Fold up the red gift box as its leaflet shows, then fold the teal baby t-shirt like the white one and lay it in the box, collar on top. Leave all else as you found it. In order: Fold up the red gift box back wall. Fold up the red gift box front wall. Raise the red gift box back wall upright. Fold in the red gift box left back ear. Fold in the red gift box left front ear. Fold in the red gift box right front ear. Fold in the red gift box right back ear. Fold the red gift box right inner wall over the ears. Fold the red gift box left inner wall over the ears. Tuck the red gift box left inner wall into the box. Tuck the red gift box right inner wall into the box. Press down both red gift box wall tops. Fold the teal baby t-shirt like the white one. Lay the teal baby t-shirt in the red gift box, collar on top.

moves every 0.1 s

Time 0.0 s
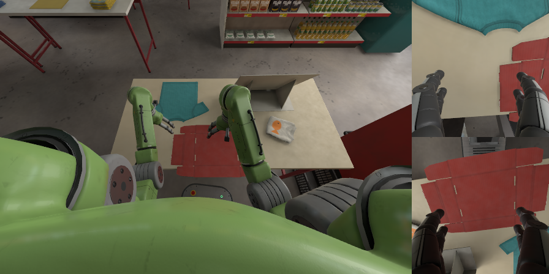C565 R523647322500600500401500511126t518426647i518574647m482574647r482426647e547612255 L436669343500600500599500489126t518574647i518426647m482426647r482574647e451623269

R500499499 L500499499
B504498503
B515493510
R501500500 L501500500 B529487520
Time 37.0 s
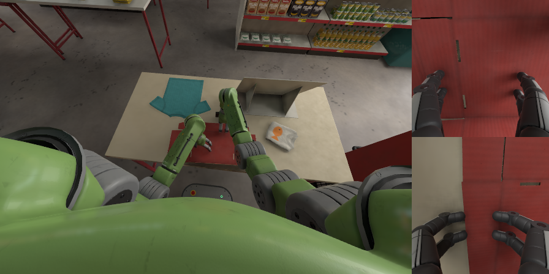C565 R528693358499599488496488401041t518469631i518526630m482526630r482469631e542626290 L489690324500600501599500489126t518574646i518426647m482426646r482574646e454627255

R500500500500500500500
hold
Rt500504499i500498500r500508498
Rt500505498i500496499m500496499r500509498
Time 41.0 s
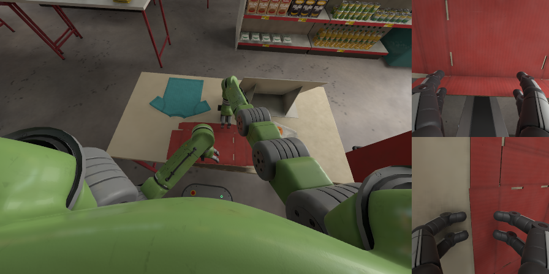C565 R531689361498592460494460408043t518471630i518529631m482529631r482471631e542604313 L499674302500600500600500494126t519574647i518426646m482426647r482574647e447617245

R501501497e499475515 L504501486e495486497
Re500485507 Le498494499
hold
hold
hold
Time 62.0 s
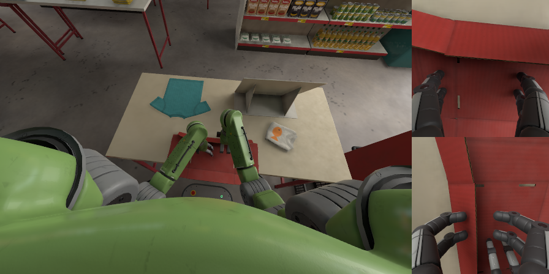C565 R528687324500599490490490401041t518471631i518529631m482529631r482470631e548639258 L492691317500600500600500495126t518574646i518426647m482426646r482574647e452626251

R501499503495499500500
R501497506495500500500
R501496509495500500500t500500501 Lr500493502
R502496511496500500500t500497500
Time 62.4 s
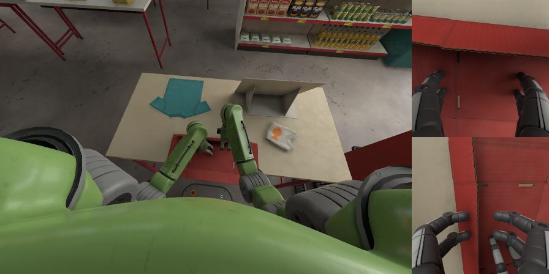C565 R528685328500599484490484402039t518474631i518529631m482529631r482476630e547637263 L491691317500600501600500494126t518574646i518426647m482426646r482574646e452626251

R502497512496500500500r500503499 Li500503500
R502499513496500500500 Lr500493503
R501500513496500500500r500499500e497489519 Le500503499
R501501513496500500500r500498500e498488518 Li500503501m500510504e500504499
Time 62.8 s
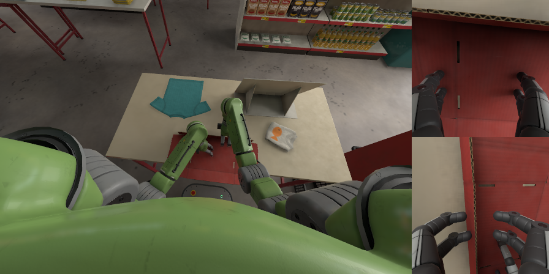C565 R529685333499598479490479403042t518471631i518529631m482529631r482476630e546634271 L492692317500600500600500494126t518574646i518426646m482426646r482574647e452627251

R501501512496500500500r500497500 Lt501497502
R501502510495500500500r500497500
R501502510495500501500r500497501
R501501511496500501500r500497501 L499510498i500502502
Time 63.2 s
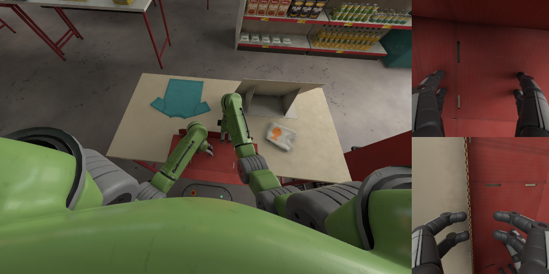C565 R529686337499596472490472405042t518471631i518529631m482529631r482473630e545631279 L492692317500600500600500495126t518574647i518426646m482426647r482574647e452628251

R501491509502500500500
R502477506510500499500 L499509498
R501474492514499498500r500499500 Lt501497500r500493502
R500481474513499498500 Lm500510503
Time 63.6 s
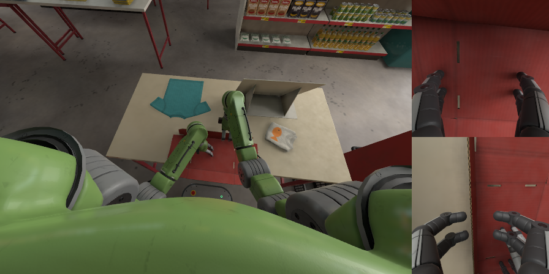C565 R530678337500599484491485402042t518471631i518529631m482529631r482471631e545630275 L492692317500600500600500495126t518574647i518426647m482426647r482574647e452628251

R499491461510500499500
R498496458508500499500
R497500458507500499500 Li500503501
R497502458506500499500
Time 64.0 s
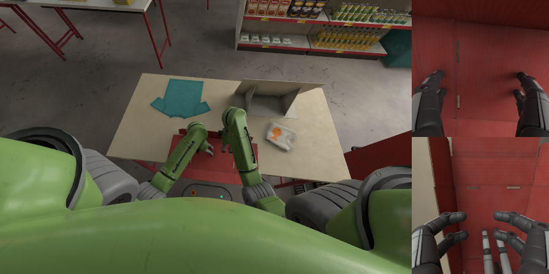C565 R529677320501600497490497400042t518471631i518529631m482529631r482471631e549636254 L492692317500600500600500495126t519574646i518426647m482426646r482574646e452628251

R497503458506500500500
R496503458506500499500
R496503459507500499500
R496503459507500499500
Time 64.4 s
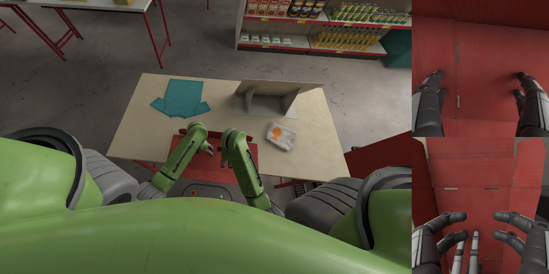C565 R528677304503600508490508401042t518471631i518529631m482529631r482471631e555638235 L492692317500600500600500495126t519574646i518426647m482426646r482574646e452628251

R496505459508500499500 Lr500493503
R496507458509499499500 L498510499
R496510459510499499500 Lt500497502
R497513460511500499500 Li500503501
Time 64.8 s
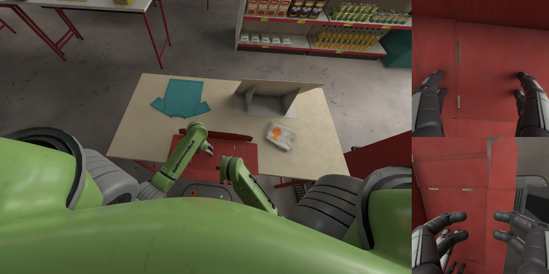C565 R526680287505597522492522403042t518471631i518529631m482529631r482471631e572636220 L492692318500600500600500495126t519574647i518426647m482426647r482574647e452628252

R497519465512500500500
R497525471513500500500
R498531484512500500500
R500532499509500500500 Lt500498501m500510504
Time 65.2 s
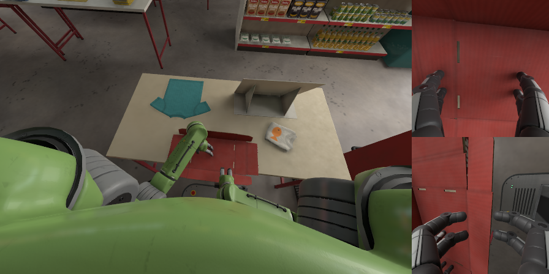C565 R525691277505592539492540408042t518471631i518529631m482529631r482471631e594631228 L491692318500600501600500495126t519574647i518426647m482426646r482574647e452628252

R500524505505500500500
R499511504
Lt500498500
R500500501
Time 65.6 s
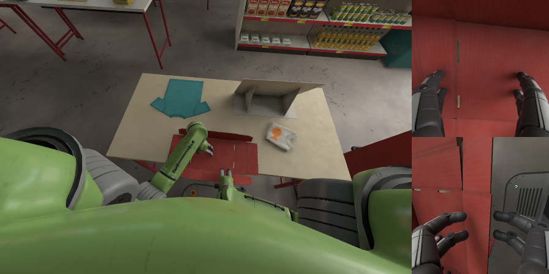C565 R526695279505591542492542410042t518471631i518529631m482529631r482471631e595631230 L491692318500600501600500495126t518574647i518426647m482426647r482574647e452628252

hold
R499501508
R497501517 Lt500499501
R497498517499500500500
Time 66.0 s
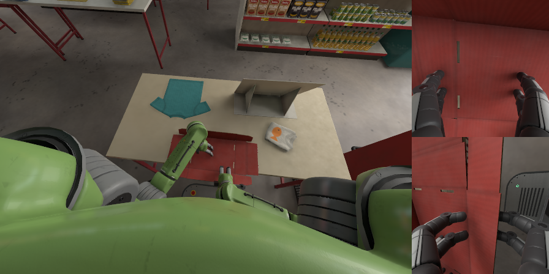C565 R525695283505591542492542410042t518471631i518529631m482529631r482471631e592632226 L491692318500600500600500495126t518574647i518426647m482426647r482574647e452628252

R499494510498500500500
R500492505496500500500 Lr500493502
R500491504495500501500 L499510498m500510503
R499490505495500501500
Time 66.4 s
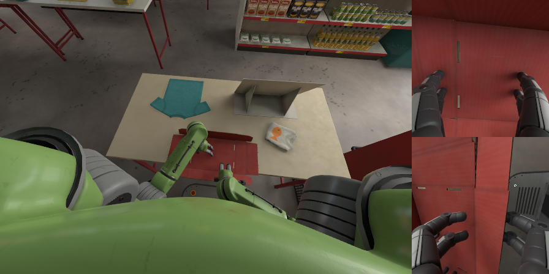C565 R525692284504593536492537407042t518471631i518529631m482529631r482471631e588633222 L491692317500600500600500495126t518574647i518426647m482426647r482574646e452628252

R500490506495500500500
R500491507495500500500
R500491508495501500500
R501492509495501500500i500500499
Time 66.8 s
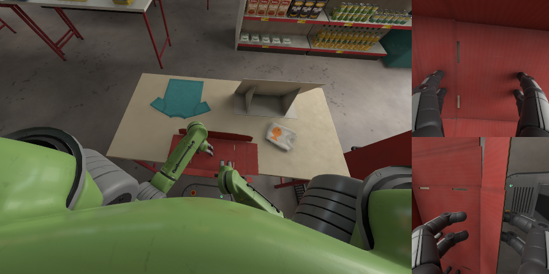C565 R525688286504595530491530405043t518471631i518530631m482530631r482471631e582634219 L492692317500600501600500495126t518574647i518426647m482426646r482574646e452628252

R500493511495500500500 Lr500493503
R500494511495500500500i500499499 Lt501499500m500511503
R501495512495500500500i500498499m500499499
R501496512496500500500i500497499m500498499
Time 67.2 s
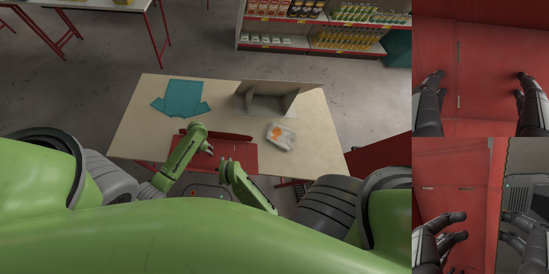C565 R526686290504597523491524403044t518471631i518531631m482531631r482471631e574636218 L492692317500600501600500495126t519574646i518426647m482426646r482574647e452628252

R501497513496500501500 Lt500499500
R501498513496500501500i500496499
R501499514496500500500m500497499 Lm500510504
R500500514496500500500i500495499
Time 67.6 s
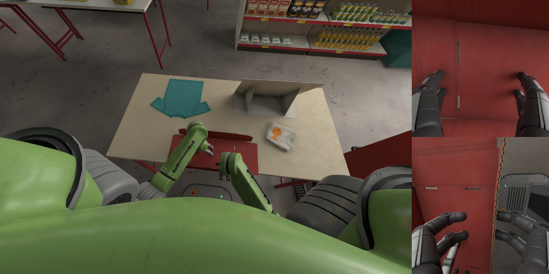C565 R526686295503598518491518402044t518471631i518531631m482531631r482471631e567638221 L492692318500600501600500495126t519574646i518426647m482426646r482574647e452628252

R500502514496500500500
R501502514497500500500i500494498m500496499
R501503513497500500500 Lt500499501
R500504512497500500500
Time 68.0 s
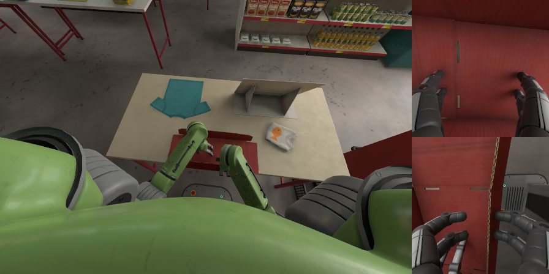C565 R527687299503599513491513401044t518471631i518531631m482531631r482471631e562640225 L492692318500600500600500495126t519574646i518426647m482426647r482574647e452628252

R500505511i500493498
R500505510498501500500m500495499
R501506509
R501505508498500500500
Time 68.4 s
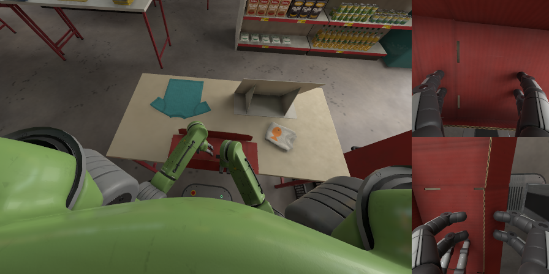C565 R527688302502599510491510401042t518471631i518529630m482530631r482471631e560640228 L492692318500600501600500495126t519574647i518426647m482426647r482574647e452628252

R500505507
R500504505i500495499
Lt499499500
hold
Ri500495500
Rm500495499
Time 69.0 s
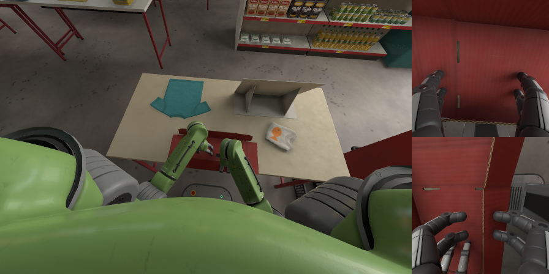C565 R527689303502600509491509401042t518471631i518529630m482530630r482471631e559641230 L492692318500600501600500496126t518574646i518426647m482426647r482574647e452628252

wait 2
R500500501i500496500 Lt500498501
R500497498502500500500i500496501
R499495494504500499500m500496500
R499494491504500499500 Lm500510504
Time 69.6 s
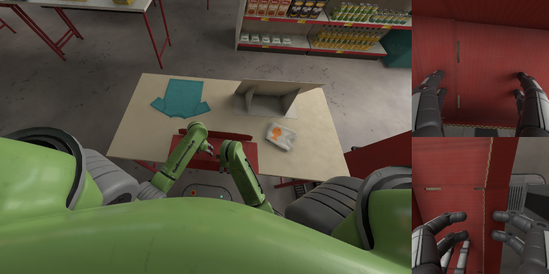C565 R527688301503599511491511401040t518471631i518527631m482526630r482471631e560640227 L492692317500600500600500496126t518574647i518426647m482426647r482574647e452628252

R498495488504500499500m500499500
R499496488504500500500i500499499 Lt499497501
R499497487504500500500m500501500
R499498487504500500500m500502501 Lr500492502
